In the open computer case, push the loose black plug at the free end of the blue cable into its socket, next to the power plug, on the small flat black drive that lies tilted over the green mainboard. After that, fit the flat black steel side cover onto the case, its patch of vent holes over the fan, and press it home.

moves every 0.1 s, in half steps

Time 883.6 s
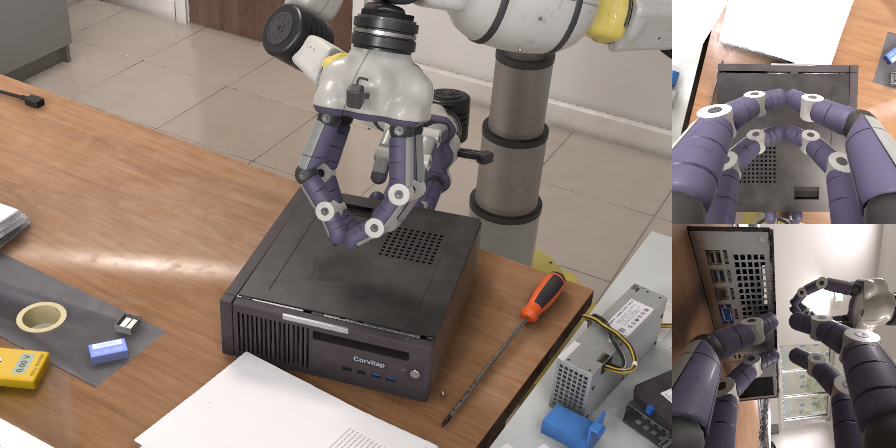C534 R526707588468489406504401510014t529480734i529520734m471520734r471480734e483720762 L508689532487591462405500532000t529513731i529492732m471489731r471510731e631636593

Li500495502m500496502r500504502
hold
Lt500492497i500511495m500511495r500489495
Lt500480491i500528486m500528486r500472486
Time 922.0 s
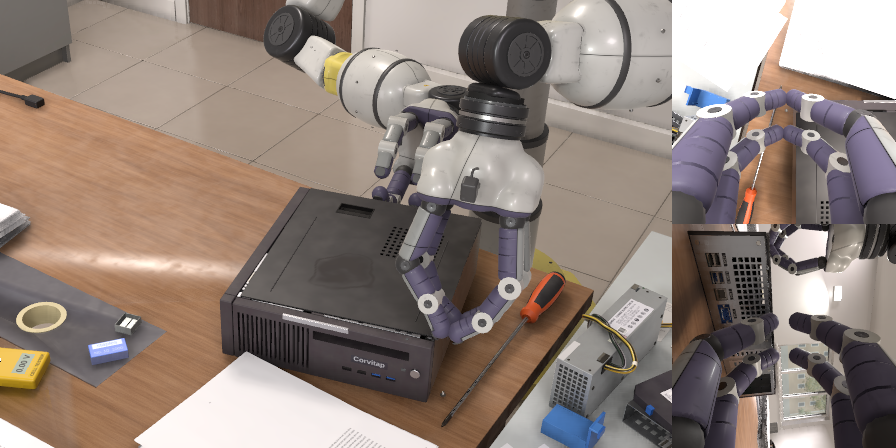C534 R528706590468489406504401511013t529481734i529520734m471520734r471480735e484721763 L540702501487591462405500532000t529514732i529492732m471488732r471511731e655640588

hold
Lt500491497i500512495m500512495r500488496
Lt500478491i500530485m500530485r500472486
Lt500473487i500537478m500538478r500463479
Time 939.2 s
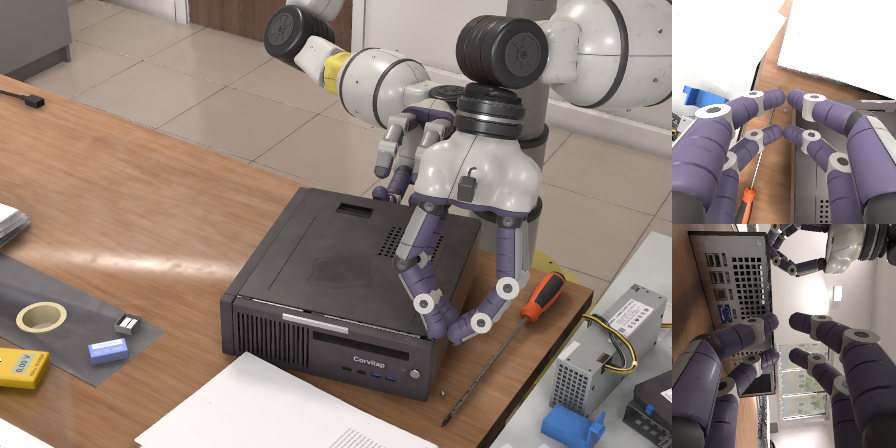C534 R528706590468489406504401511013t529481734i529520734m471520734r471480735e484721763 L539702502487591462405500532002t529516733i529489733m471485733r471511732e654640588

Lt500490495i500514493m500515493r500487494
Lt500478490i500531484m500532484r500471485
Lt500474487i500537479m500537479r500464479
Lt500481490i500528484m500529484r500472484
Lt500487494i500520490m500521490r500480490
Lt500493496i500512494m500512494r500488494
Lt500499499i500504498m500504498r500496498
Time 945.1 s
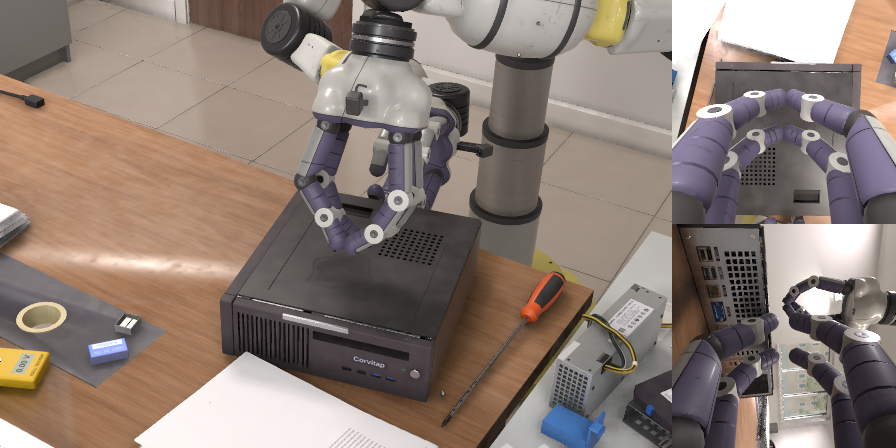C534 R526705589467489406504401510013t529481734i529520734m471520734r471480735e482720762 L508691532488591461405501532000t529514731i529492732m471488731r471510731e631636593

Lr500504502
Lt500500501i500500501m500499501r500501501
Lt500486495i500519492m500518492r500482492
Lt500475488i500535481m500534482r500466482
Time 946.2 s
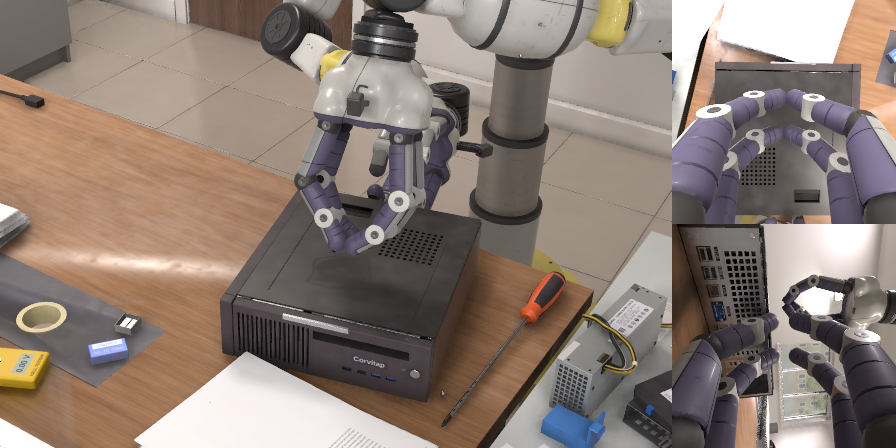C534 R526705589467489406504401510013t529481734i529520734m471520734r471480735e482720762 L508691532487591462405500532000t529515732i529490733m471487732r471512732e631637593

hold
Lt500492497i500511495m500512495r500488495
Lt500480491i500528485m500529486r500471486
Lt500473487i500537478m500538479r500462479
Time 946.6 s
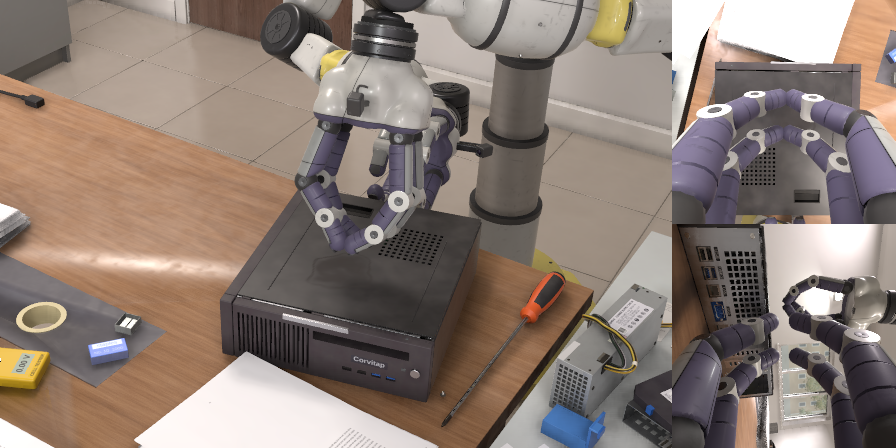C534 R526705589467489406504401510013t529481734i529520734m471520734r471480735e482720762 L508691532487591462405500532000t529512731i529493731m471490731r471509731e631637593

Lt500481491i500528485m500528485r500472485
Lt500488494i500520490m500520490r500480490
Lt500494497i500512495m500512495r500488495
R499500498 Lt500500499i500503499m500504499r500497499
R500500497 Lt500505502i500495502m500495502r500505502
R500500497 Li500495502
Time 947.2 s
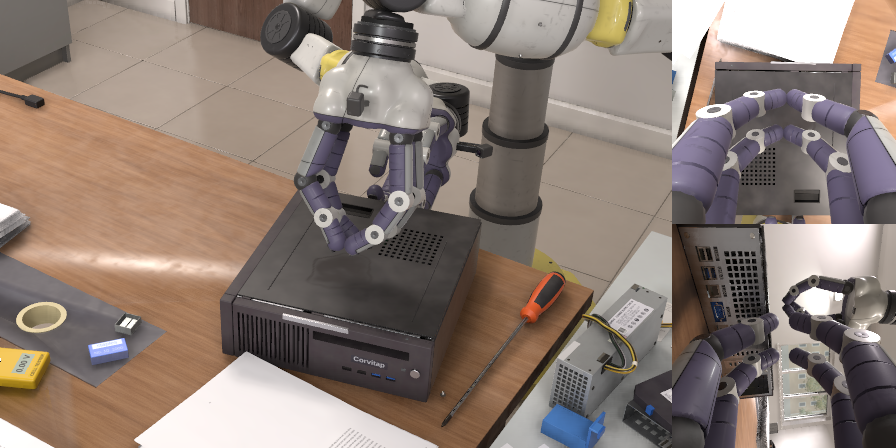C534 R526705588468489406504401510013t529481734i529520734m471520734r471480735e482720762 L508691532487591462405500532000t529516732i529490733m471487732r471512732e631637593

R502500496 Lt500503501m500497501
R499500496 Lt500491496i500513494m500513494r500487494
R499500496 Lt500478491i500530485m500530485r500470485
R500500497 Lt500473487i500537478m500537478r500463478
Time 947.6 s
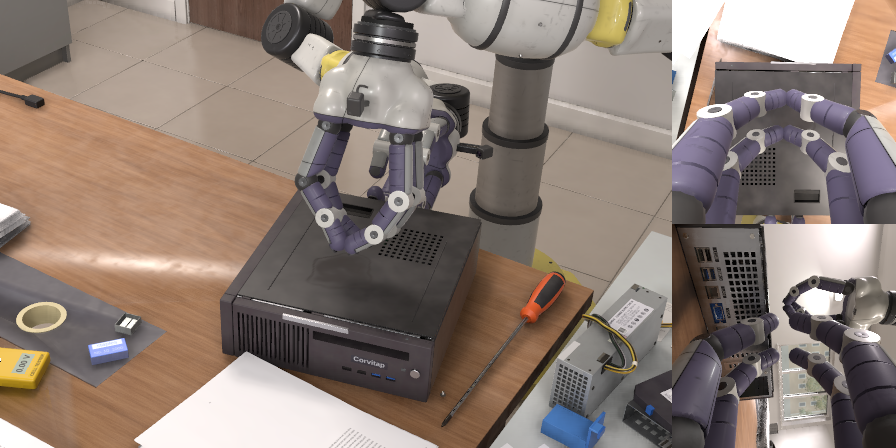C534 R526705588467489406504401510013t529481734i529520734m471520734r471480735e483719761 L508691532487591462405500532000t529513731i529493731m471489731r471509731e631637593

R502500496t500499500 Lt500480490i500529484m500530484r500471484
Lt500487493i500521489m500521489r500479489
Lt500493496i500513494m500513494r500487494
Lt500499499i500505498m500505498r500495498
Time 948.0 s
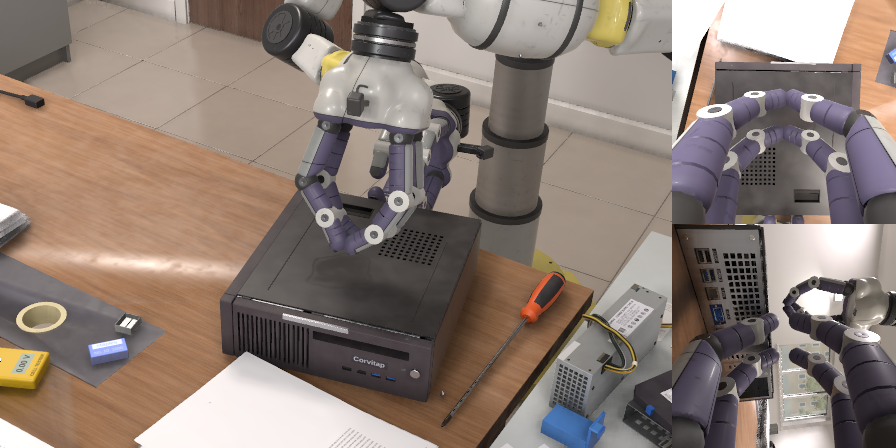C534 R526705587468489406504401510013t529481734i529520734m471520734r471480735e483719761 L508691532487591462405500532000t529513731i529493731m471489731r471509731e631637593

Rt501498501 Lt500504501i500496501m500497501r500504501
Lt500505502i500494503m500496502r500505502
Li500495502
Rt500498501 Lt500490496i500514494m500514494r500486494
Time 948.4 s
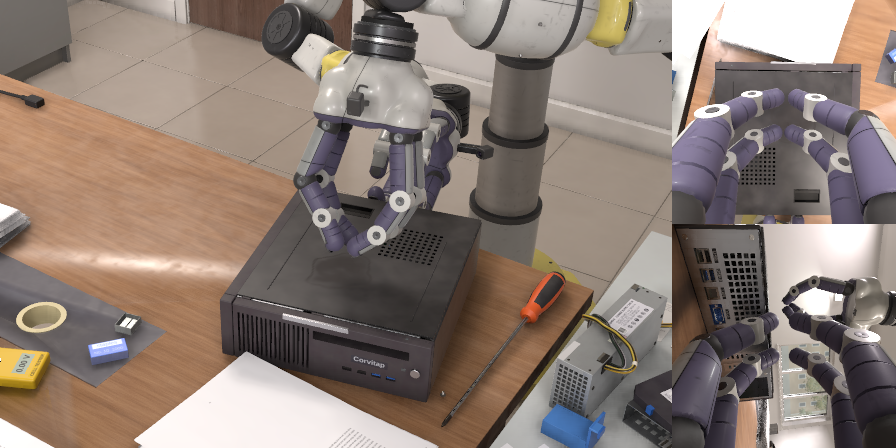C534 R526705587467489406504401510013t530481734i529520734m471520734r471480735e483719761 L508691532487591462405500532004t529517733i529488733m471486733r471513732e631637593

Lt500477489i500532483m500531484r500469484
Lt500473487i500537478m500537479r500463479
Lt500480490i500529483m500530483r500470483
Rt500497501 Lt500486493i500521489m500522489r500478489
Lt500492496i500513493m500514493r500486493
Lt500498499i500505498m500505498r500494498
Lt500504501i500497501m500497501r500502501
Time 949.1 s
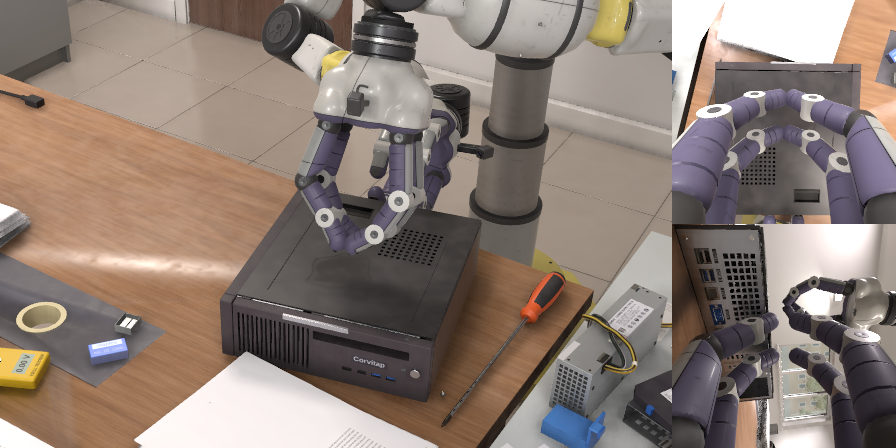C534 R526705587468489406503401510013t530481734i529520734m471520734r471480735e483719761 L508691532487591462405500532000t529514731i529492732m471488731r471510731e631637593

Lt500505502i500495503m500496502r500505502
Li500495502
Lt500491497i500511495m500512495r500488495
Rt499497501 Lt500478490i500529484m500529485r500470485
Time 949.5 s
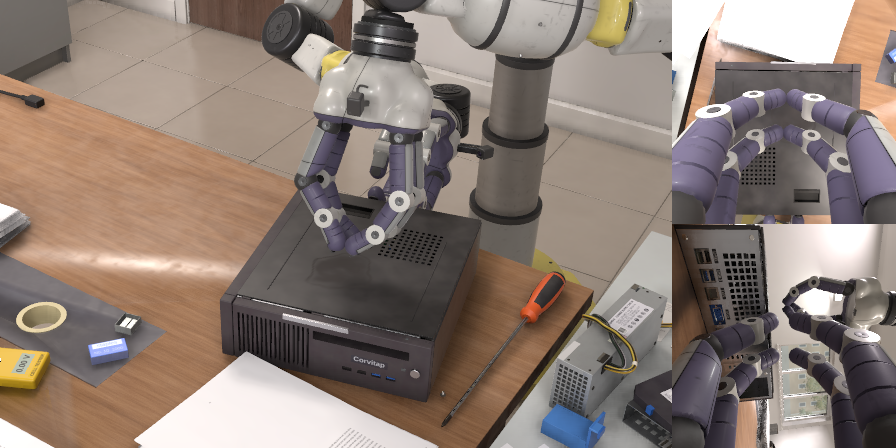C534 R526705587468489406503401510013t530481734i529520734m471520734r471480735e483719761 L508691532487591462405500532000t529513731i529492732m471489731r471510731e631637593

Lt500473486i500537478m500537479r500463478
Lt500479489i500530483m500531483r500469483
Lt500486493i500522488m500523488r500478488
Rt500496501 Lt500492496i500514493m500515493r500486493
Lt500498498i500506497m500507497r500494497
L481502511502500499500t500503501i500498502m500498501r500502501
R499500498501500502500 L448506528506500498500t500505502i500494503m500495502r500504502
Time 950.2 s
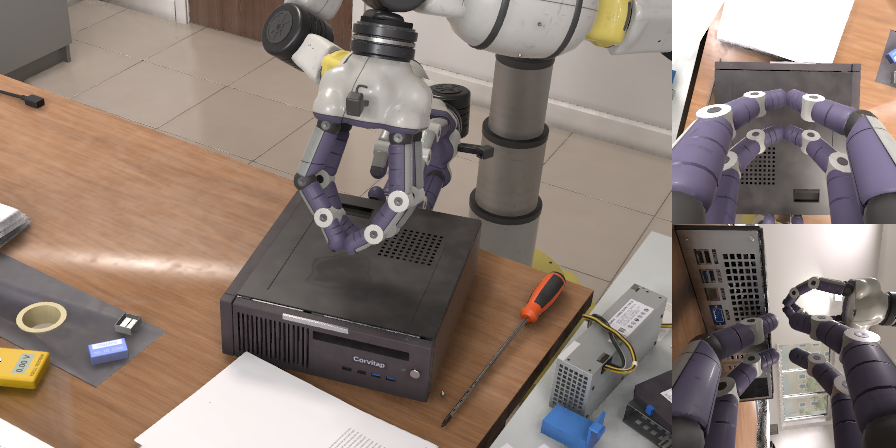C534 R526704587468489406503401510014t529480734i529520734m471520734r471480735e483719761 L507692533487592462405500532000t529514731i529492732m471488731r471510731e630636594

L427510540507500496500i500495502
Rt501497502 L423510546507500496500t500495498i500507497m500507497r500493497
L425508544506500498500t500481492i500525487m500525488r500475488e417492544
L424508543506500498500t500472487i500539478m500539479r500462479e415492551
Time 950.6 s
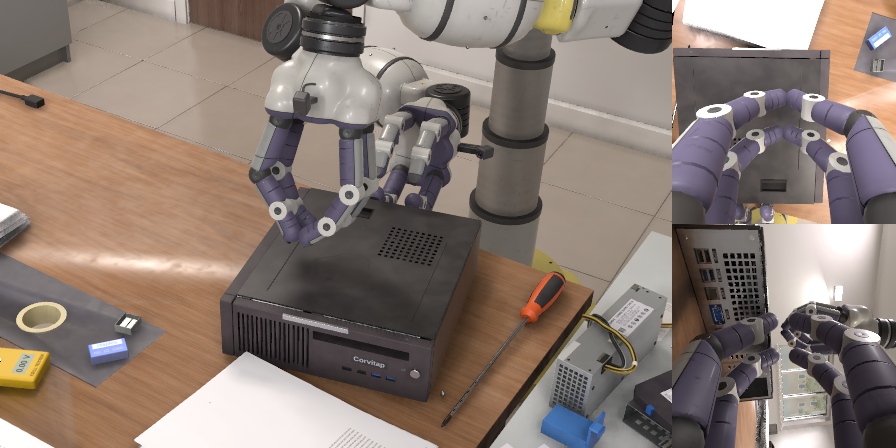C534 R526704587468489406504401510014t530480735i529520734m471520734r471480735e483719761 L491694542490594469405500532000t529513731i529493731m471489731r471509731e611634602

R500502497t500497501 L428512542504500499500t500477489i500532482m500533482r500467482
L433510538503500500500t500484492i500524487m500525487r500476487
L444512533503500500500t500491495i500516492m500516492r500484492
L456516526502500499500t500497498i500508497m500508497r500492497
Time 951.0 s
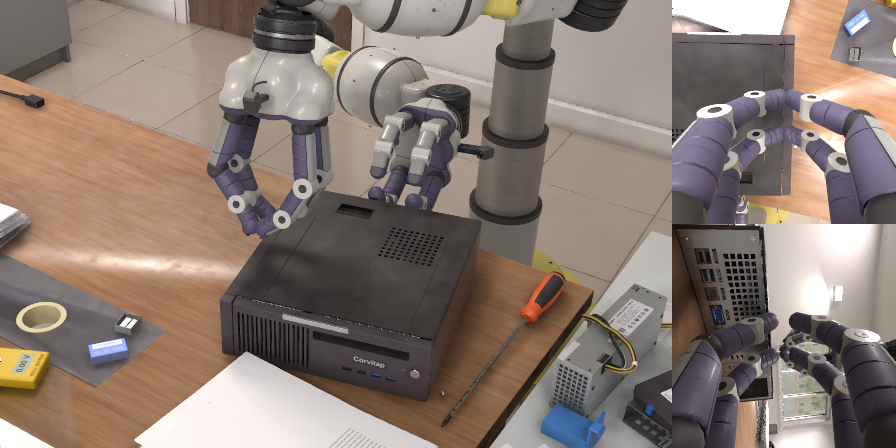C534 R526705587468489406504401510014t530481735i529520734m471520734r471480735e483719761 L477696551491596474405500532000t529512731i529493731m471490731r471509731e594630614

L473520515500500500500t500502500i500499500m500500501r500501500
L485522507t500505501i500495502m500496502r500505502
L497520503i500495502m500496501
L501516502t500495499i500506498m500505497r500494497
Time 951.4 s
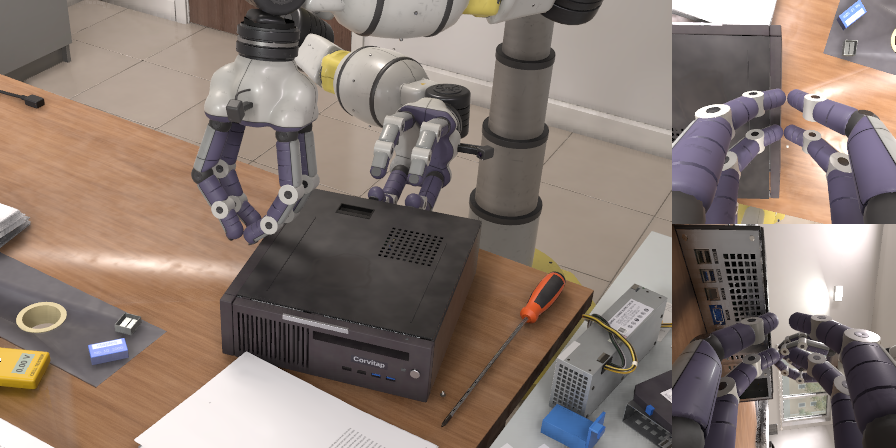C534 R526705587468489406504401510014t530480735i529520734m471520734r471480735e483719761 L473701553492596474405501532003t529517732i529489733m471486733r471513733e589631618

L503510497t500481493i500525488m500524488r500476488
L506504498t500472487i500538478m500538479r500462478
L506500498t500478489i500532481m500532483r500468482
Rt500496500 Lt500485492i500524487m500523488r500476488
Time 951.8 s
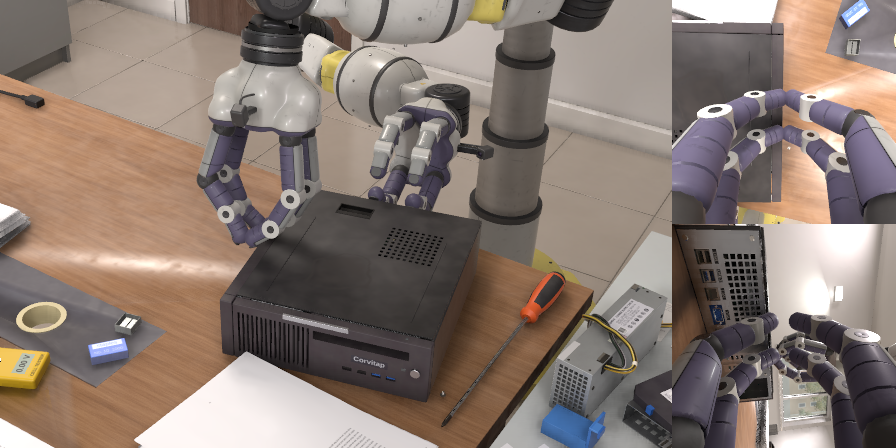C534 R526705587468489406504401510014t530480735i529520734m471520734r471480735e483719761 L474702553491596474405500532000t529511731i529493732m471490730r471509731e591632616

Lt500491495i500516492m500515493r500484492
Lt500497498i500508496m500507497r500492497
Lt500502500i500499500m500499500r500501500
Rt500501499i500497499m500497499r500504498 Lt500505501i500495502m500495502r500505502
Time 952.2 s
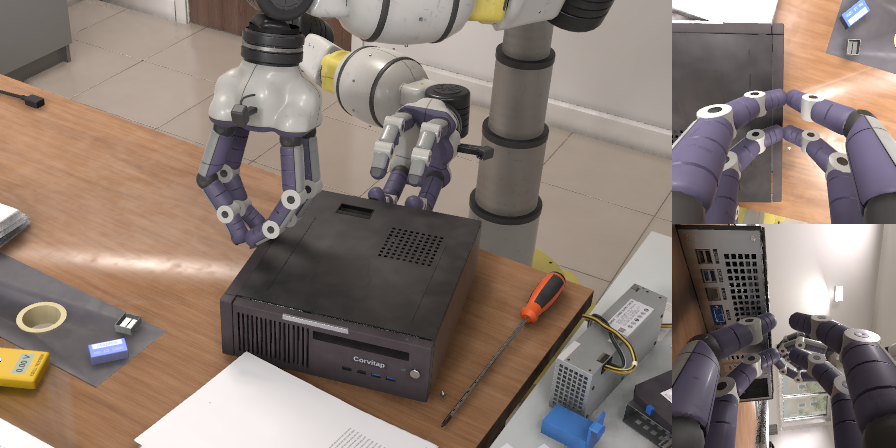C534 R526705587468489406504401510017t530478735i529520734m471520734r471480735e483719761 L474702553491596474405500532000t529514731i529492732m471489731r471510731e591632616

Rt500507497i500490496m500489496r500511495 Lr500504502
Rt500513495i500483493m500482493r500518493 L500502500t500501501i500498501
Rt500514495i500481492m500480492r500519492 Lt500488496i500516493m500513494r500485493
Rt500495503i500510504m500509503r500491504 Lt500476490i500532483m500529485r500468483
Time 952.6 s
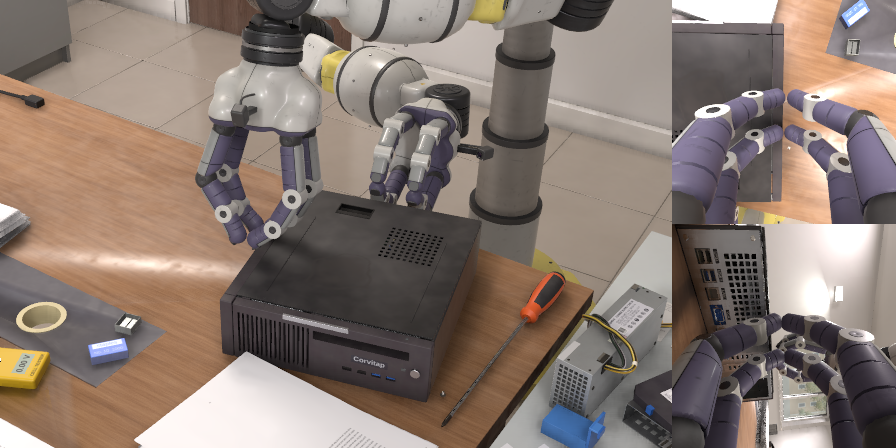C534 R526705587468489406504401510000t530487731i529508730m471510731r471490731e483719761 L474702553491596474405500532000t529514732i529492732m471488731r471511732e591632616

Lt500473487i500537478m500536480r500463478
Lt500480490i500530483m500529485r500470484
Lt500486493i500522488m500521490r500478489
Lt500492496i500514493m500512495r500486494
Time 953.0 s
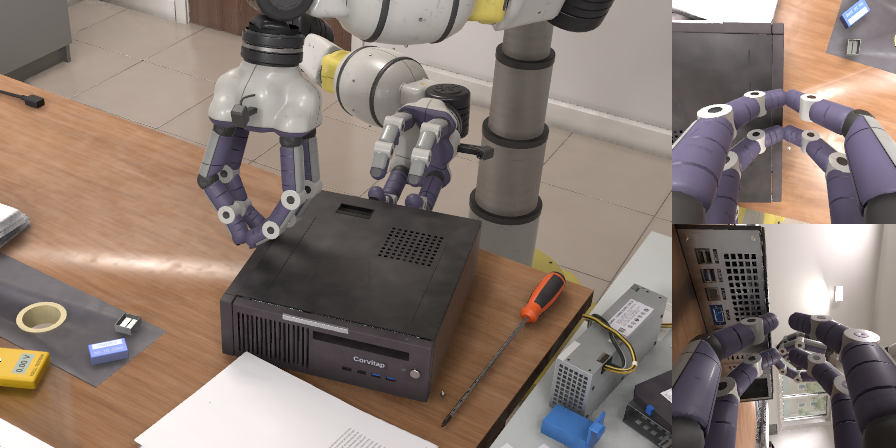C534 R526705587468489406504401510013t530481734i529520734m471520734r471481735e483719761 L474702553491596474405500532000t529512731i529492732m471490730r471510731e591632616

Lt500498499i500506498m500504499r500495498
Lt500504501i500497501m500496502r500503501
Lt500505501i500495502m500495502r500504502
hold
Lt500495498i500507497m500505498r500493497
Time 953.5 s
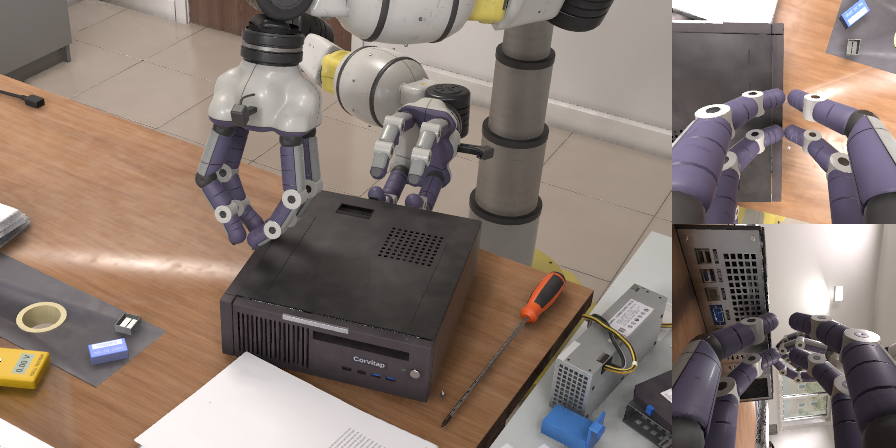C534 R526705587468489406504401510013t530481734i529520734m471520734r471481735e483719761 L474702553491596474405500532003t529517732i529488733m471488731r471513733e591632616

Lt500481493i500525488m500522490r500475488
Lt500472487i500539478m500535480r500463478
Rt500499501 Lt500477489i500532482m500530483r500468482
Lt500484492i500524487m500522488r500477487
Lt500491495i500516492m500514493r500485492
Lt500497497i500508496m500506497r500493496
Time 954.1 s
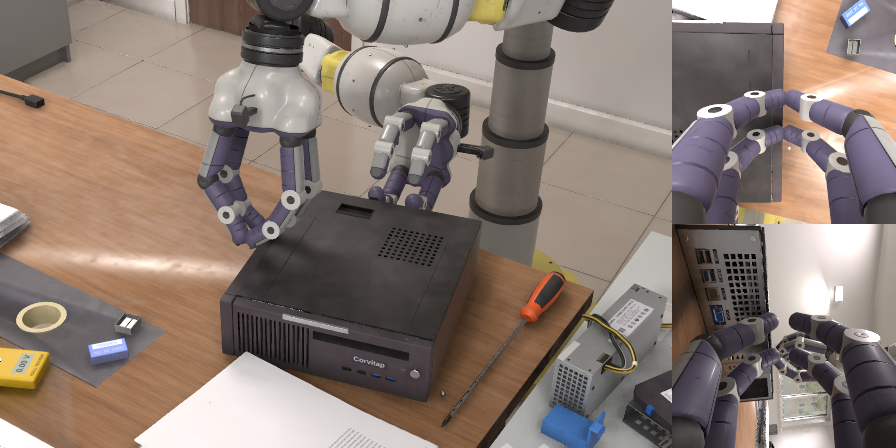C534 R526705587468489406504401510013t530481735i529520734m471520734r471481735e483719761 L474702553491596474405500532000t529512731i529493732m471490730r471510731e591632616

Lt500502500i500499500m500499501r500500501
Lt500504502i500495502m500495503r500504502
hold
Lt500497498i500505498m500504498r500494497
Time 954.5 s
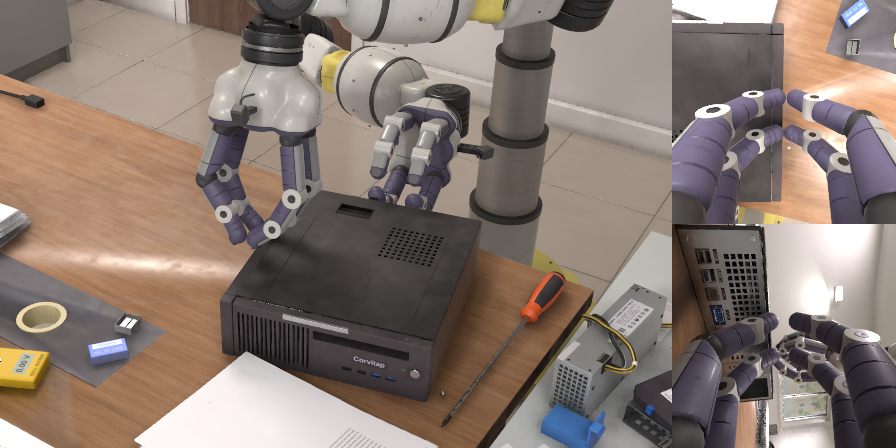C534 R526705587468489406504401510013t530481735i529520734m471520734r471481735e483719761 L474702553491596474405500532002t529516733i529489733m471488732r471513733e591632616

Lt500483492i500524488m500522489r500476488
Lt500473487i500538478m500535480r500463479
Rt499498500 Lt500477489i500532482m500531483r500468482
Lt500484492i500524487m500523488r500476487
Lt500491495i500516492m500515493r500484492
